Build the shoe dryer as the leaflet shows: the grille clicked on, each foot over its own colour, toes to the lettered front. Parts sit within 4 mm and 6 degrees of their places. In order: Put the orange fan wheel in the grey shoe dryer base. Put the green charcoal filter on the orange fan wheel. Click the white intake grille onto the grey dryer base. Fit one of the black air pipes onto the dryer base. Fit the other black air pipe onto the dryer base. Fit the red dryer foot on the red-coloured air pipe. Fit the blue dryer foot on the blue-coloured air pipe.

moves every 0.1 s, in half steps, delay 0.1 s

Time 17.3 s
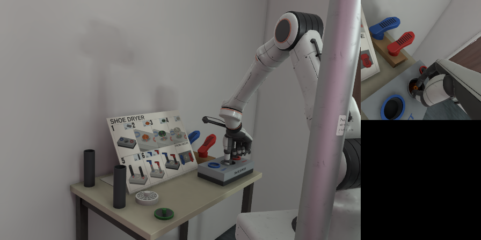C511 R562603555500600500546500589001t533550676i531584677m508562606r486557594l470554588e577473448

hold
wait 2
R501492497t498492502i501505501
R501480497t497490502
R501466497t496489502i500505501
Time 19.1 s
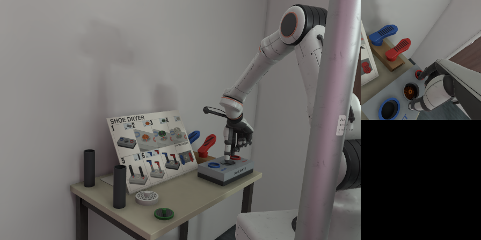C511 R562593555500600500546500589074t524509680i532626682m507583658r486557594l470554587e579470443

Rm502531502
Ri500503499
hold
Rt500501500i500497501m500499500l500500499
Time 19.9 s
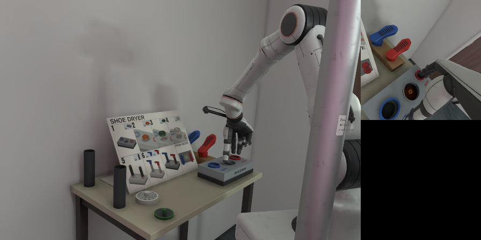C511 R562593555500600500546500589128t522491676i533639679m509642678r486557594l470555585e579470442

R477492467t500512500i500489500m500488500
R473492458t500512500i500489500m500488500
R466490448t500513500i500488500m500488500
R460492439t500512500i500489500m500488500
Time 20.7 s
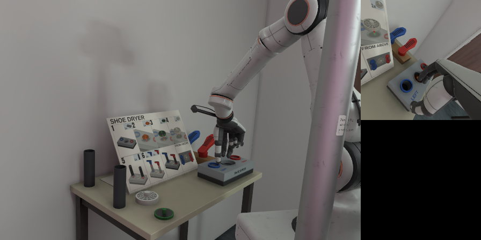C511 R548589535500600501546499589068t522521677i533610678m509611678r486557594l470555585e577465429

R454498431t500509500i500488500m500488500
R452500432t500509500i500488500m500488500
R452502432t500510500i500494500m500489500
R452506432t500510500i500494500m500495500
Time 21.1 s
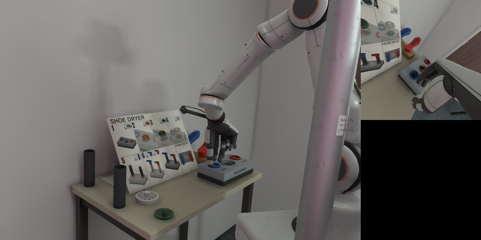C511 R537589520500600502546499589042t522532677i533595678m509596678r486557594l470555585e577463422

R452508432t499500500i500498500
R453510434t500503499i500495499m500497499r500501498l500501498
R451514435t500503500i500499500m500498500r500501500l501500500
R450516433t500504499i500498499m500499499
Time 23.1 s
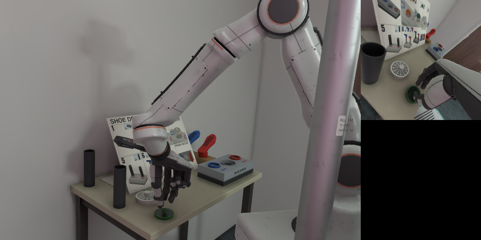C511 R492605462500600500546500589024t522544677i533589678m509589678r486557594l470556584e553469411

hold
hold
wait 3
R503500501
R502504499
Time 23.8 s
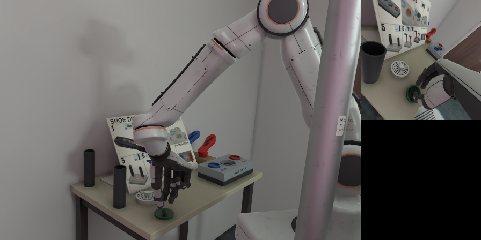C511 R492606462500600500546500589024t522544677i533589678m509589678r486557594l470556584e553469411

R502510499
R500512500
R500510500
R502508499
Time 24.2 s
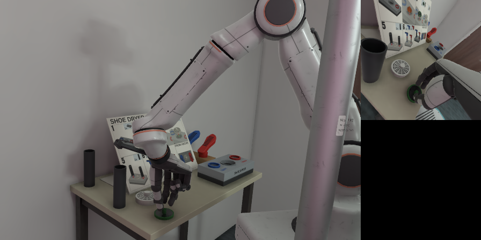C511 R492608462500600500546500589024t522544677i533589678m509589678r486557594l470556584e552470412

R502510499
R503510501
R503510501
R502510499
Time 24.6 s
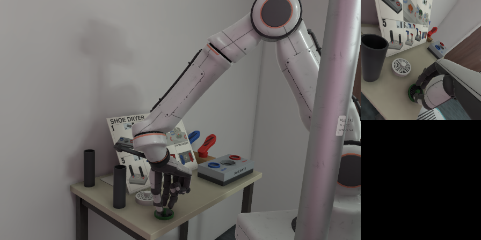C511 R492610462500600500546500589024t522544677i533589678m509589678r486557594l470556584e550471412

R502510499
R502510499
R502508499
R503498501
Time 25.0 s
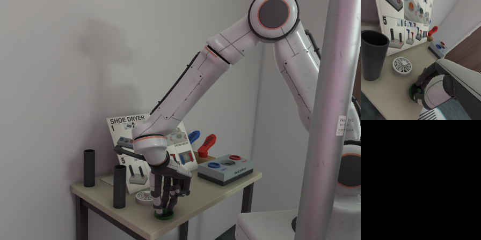C511 R492612462499600500546500589023t521545677i533589678m509589678r486557594l470556584e549471412

Rt500499500
hold
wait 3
R502498499t500505500i500496500m500495500
hold
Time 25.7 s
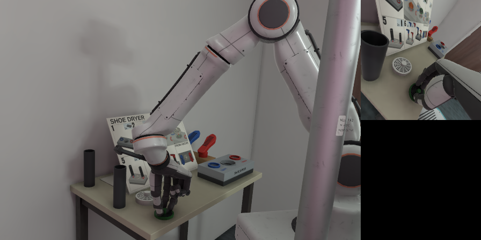C511 R492612462500600500546500589024t521544677i533589678m509589678r486557594l470556584e549471412

Ri500496500m500495500
R502498499t500504500i500496500m500494500
Rt500504500i500496500m500495500
Rt500504500i500496500m500494500
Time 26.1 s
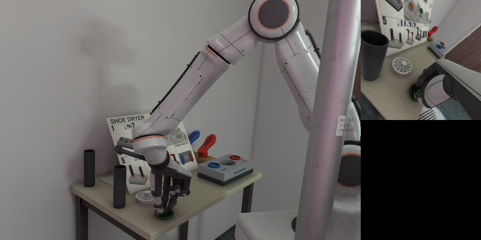C511 R492612462500600500546500589013t522549677i534584678m509583678r486557594l470556584e549471412

Rt500504500i500495500m500494500
Rt500499500i500495500m500499499
Ri500495500m500500499
Ri500495500
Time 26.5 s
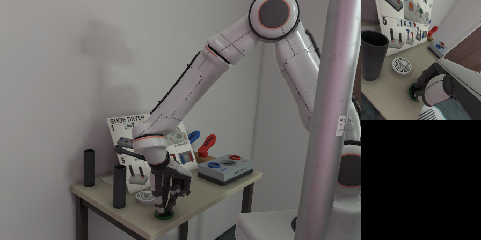C511 R492612462500600500546500589006t522552677i534579678m509579679r486557594l470556584e549471412

Rt500504499i500500499m500498499
Rt500509498i499499499m500495499r500501498l500500498
Rt500510498i499499499r500500496l501500496
Rt500509498i499497499m500495498r500500496
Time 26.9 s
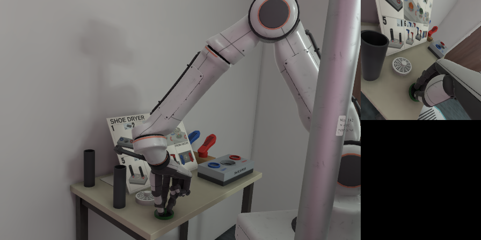C511 R492612462500600500546500589004t522552676i534576677m509579678r486557593l470556584e549471412

Ri499496498m500495497r500500496l501501496
Rt500508497m500494497r500500496l501501496
Rr500500496
Rt500509497r500501496l500501497
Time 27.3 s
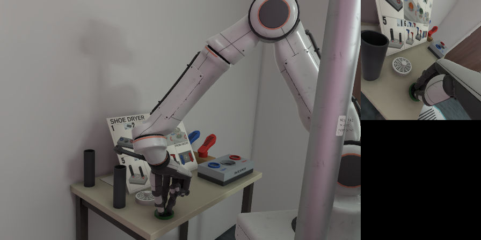C511 R492612462500600500546500589002t522553677i533576677m509578678r486557588l470557579e549471412

Rr500501496l500501497
R502496499r500501496l500501497
R502488499r499501496l500501497
R505482506t500510497m499494497
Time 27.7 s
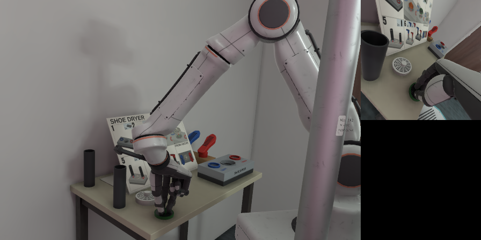C511 R492612462500600500546500589002t522553676i533576677m509578678r486558583l470558575e549471412

R516484519r499502498l500501498
R528486535m499493497l500501499
R538482551t499511497r500502499
R545478562r500502499
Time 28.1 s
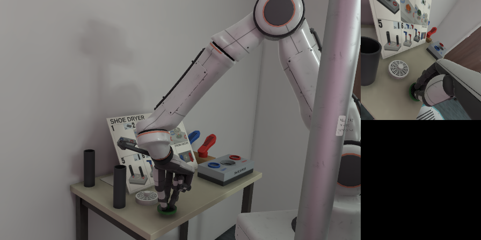C511 R495609466500600500546500589002t522553676i533576677m509578678r486559580l469559572e553469413

R555476573t500512496i499496499m500493497
R561472582t500512496
R562470583m500492496
R561470582
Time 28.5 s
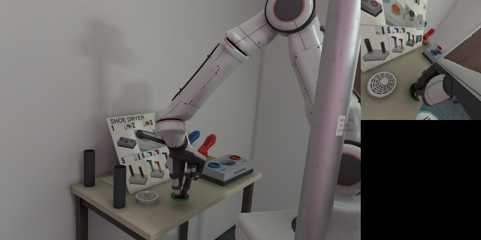C511 R506604482499600499546501589001t522554676i533576677m509578678r486561579l469559572e561466417

R562470583
R561468582
R563468581
R563466581
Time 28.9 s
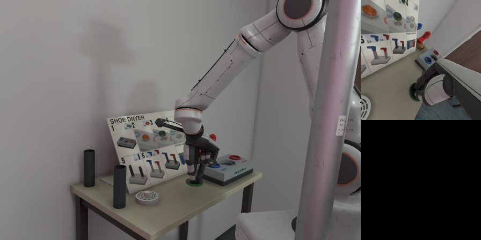C511 R519597500499600499546501589001t522554676i533576677m509578678r486561579l469559572e569464420

R562468583
R562472583
R562476583
R563480585
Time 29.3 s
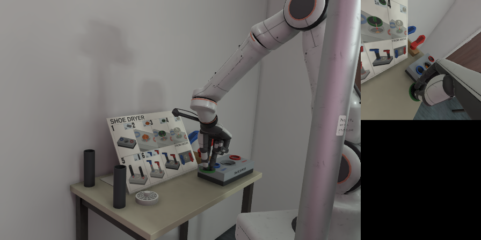C511 R533591518499600499546501589001t522554676i533576677m509578678r486561579l469559572e575463423

R564488587
R561494586
R559500587
R557504581
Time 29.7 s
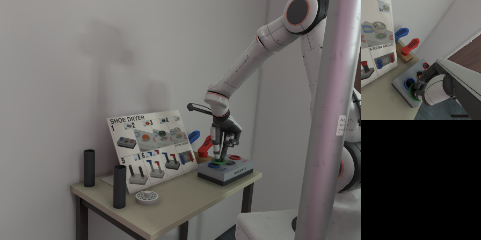C511 R546589536500600499546501589001t522554676i533576677m509578678r486561579l469559572e577465431

R550508572t499511496i500497499
R540510561
R529512546
R518512529
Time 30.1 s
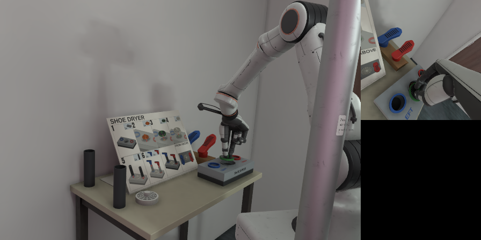C511 R557590552500600499546501589001t522554676i534575677m509578678r486561579l469559572e578469441

R508512512
R501512502t498509497i499499499
Rt498507498i499500500m499493497
hold
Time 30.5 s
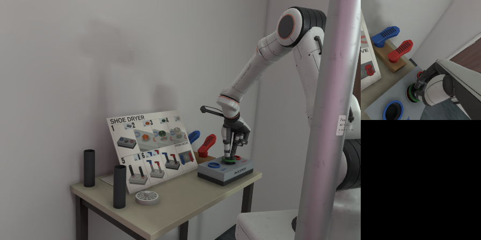C511 R560593557500600500546500589001t522554676i534575677m509578678r486561579l469559572e578471444

Ri500499500
hold
hold
hold
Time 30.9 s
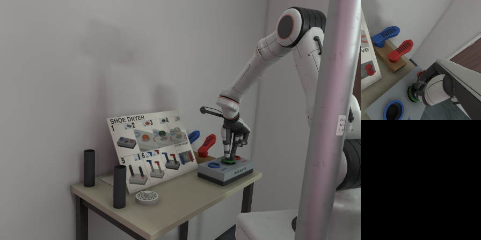C511 R559594557500600500546500589002t522553676i533576677m508578678r486561579l469559572e578471444

hold
R502500499
R502504499
R502508499
R501508497
R501508497
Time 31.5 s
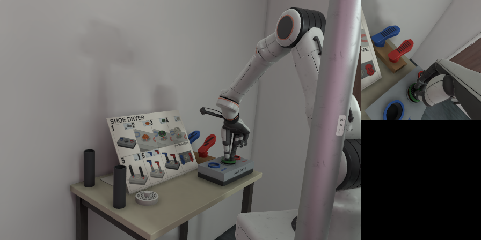C511 R559595557500600500546500589002t522553676i533576677m508578678r486561579l469559572e577472445

R501508497
R502510499
R502510499
R500508500
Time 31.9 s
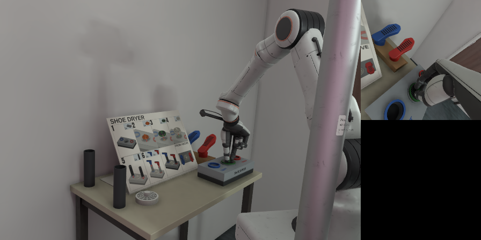C511 R559597557500600500546500589002t522553676i533576677m508578678r486561579l469559572e577473446

R500506500
R501508497
R501508497
R502506499
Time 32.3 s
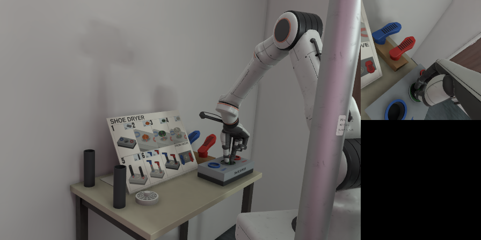C511 R559599557500600500546500589002t522553676i533576677m508578678r486561579l469559572e577473447

Rt498509498
R502498499t498510497m500493497
Rt498512496i500498499m500492496
hold
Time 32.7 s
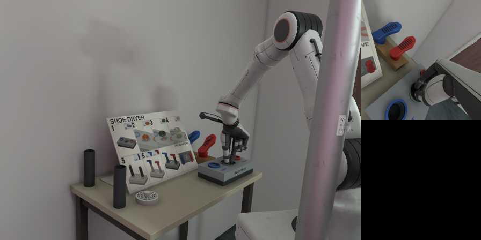C511 R559600557500600500546500589002t522553677i533576677m508577678r486561579l469559572e577473447

hold
Ri499499500
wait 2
R501498497t499505498m500496498
Rt500499500i501500500m500501500
R501496497i501501500
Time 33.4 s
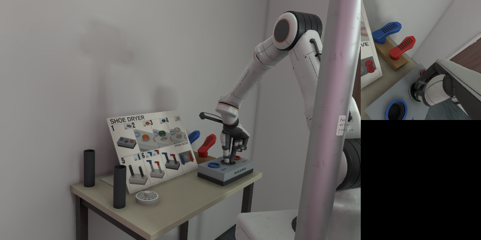C511 R559600557500600500546500589002t522553676i533575677m509578678r486561579l469559572e577473447

Rt500498500i500502500m500502500
Rt500498500i500503500m500502500
R502498499t500497500i500504500m500503500
Rt500496500i500506500m500505500r500497504l500499502
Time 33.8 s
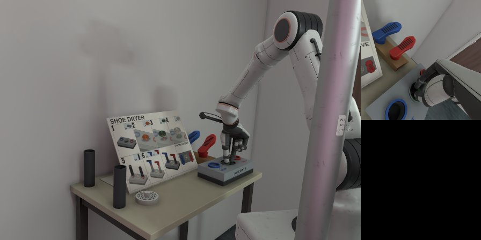C511 R559599557500600500546500589007t522551676i534577677m509580678r486561579l469559572e577473447

Rt500498500i500506500r500497509l501497507
Rt500501500i500503501m500501500r500498506l501498505
R502494499t500496500i500506501m500505500r500499504l501498508
R502486499t500490500i500511500m500510500r500500503l501499506
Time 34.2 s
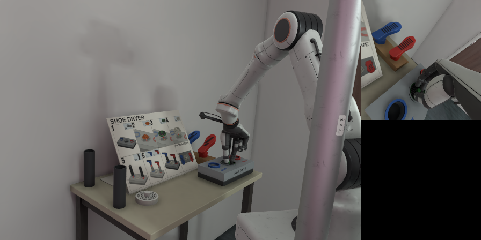C511 R559599557500600500546500589015t522548676i534584678m509585678r486558587l469557578e577473447

R501476497m500510500l501499506
R498468496i500507500r500500503
R490470489r500500503
R476480478500498500500m500501500r500500503
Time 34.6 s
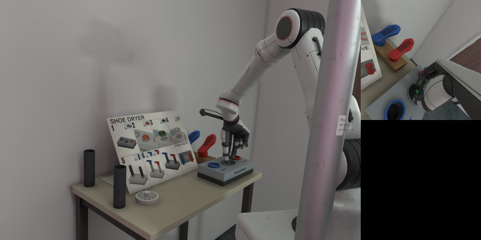C511 R559595557500600501546500589034t521539676i534594678m509594678r486558590l470556584e577472445

R460484464500494500500r500500503
R446484453500492500500
R435484443498490501500
R427484435498486501500
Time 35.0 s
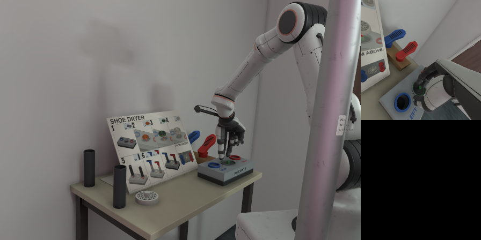C511 R551591550500600501543499590036t521538676i534595678m509595678r486557593l470556585e576469439

R422486431498484501500
R422490429498484501500
R421498432498486501500
R422504433498486501500
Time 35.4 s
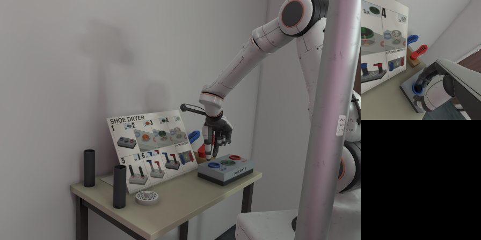C511 R534589535500600501533499594036t521538676i534595678m509595678r486557594l470556585e574466431

R421512432498484501500
R422518433498484501500
R423522433496484502500
R423526433496484502500
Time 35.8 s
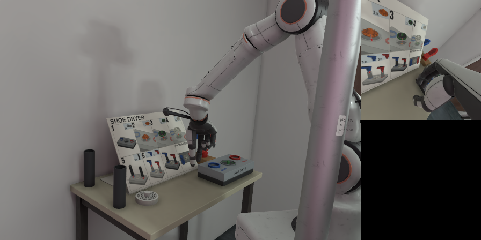C511 R516591521501600501523499597036t521538676i534595678m509595678r486557594l470556585e570465426

R422524433499484503500
R422524435499484503500
R423520433498482501500
R423520433498482501500
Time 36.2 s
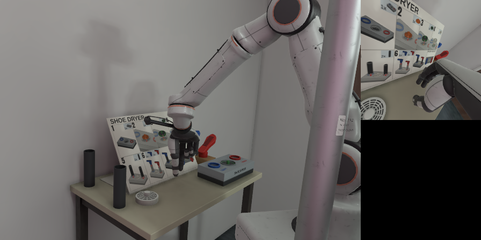C511 R499596507500600501511499599036t521538676i534595678m509595678r486557594l470556585e564467424

R428516437497484504500
R432514442497486504500
R444512452498490501500
R455510462498494501500
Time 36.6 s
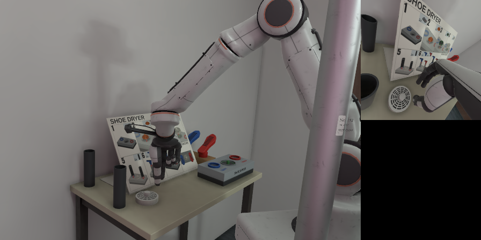C511 R483600493500600500499500600036t521538676i534595678m509595678r486557594l470556585e557469421

R472510474499496503500
R488510488
R498508496
hold
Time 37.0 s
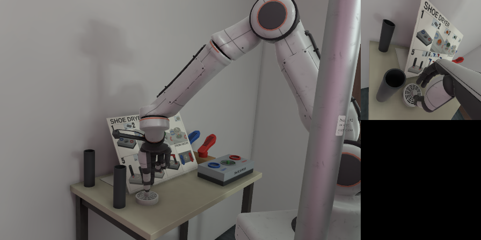C511 R476603487500600500496500600036t521538676i534595678m509595678r486557594l470556585e553471420

hold
hold
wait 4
R501502497
R501508497
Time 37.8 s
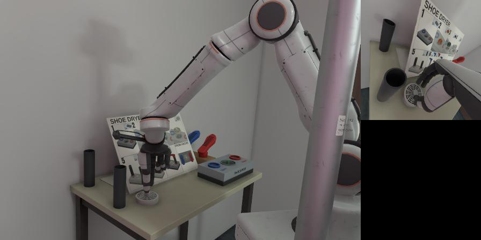C511 R476604487500600500496500600036t521538676i534595678m509595678r486557594l470556585e552471420

R502510499
R502510499
R502508499
R502508499
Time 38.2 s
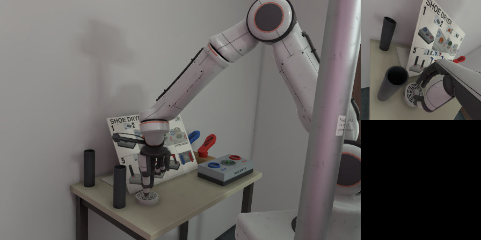C511 R476606487500600500496500600036t521538676i534595678m509595678r486557594l470556585e551472421

R502508499
R502510499
R502510499
R502508499
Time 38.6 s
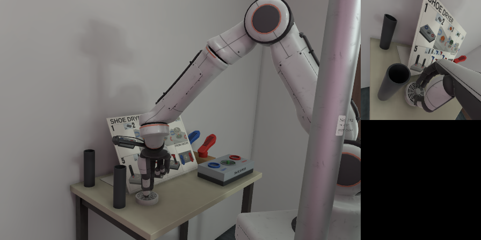C511 R476608487500600500496500600036t521538676i534595678m509595678r486557594l470556585e550473422

R502508499
R502508499
R502498499
hold
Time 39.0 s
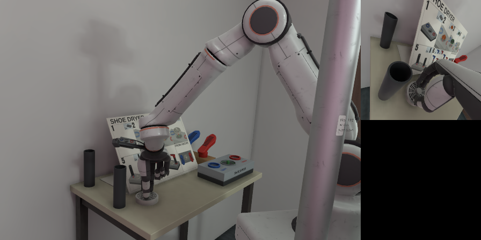C511 R476610487499600500496500600036t521538676i534595678m509595678r486557594l470556585e549473422

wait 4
Rt500502500i500498500m500498500
R504498498t500505500i500495500m500495500
hold
R502498499t500504500i500495500m500495500
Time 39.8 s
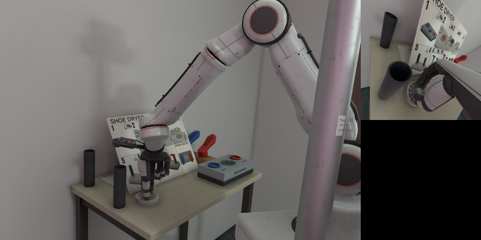C511 R476610486500600500496500600030t521541676i534592678m509592678r486557594l470556585e549473422

Rt500504500i500495500m500495500
Ri500495500m500495500
Rt500504500i500495500m500495500
Rt500504500i500495500m500495500
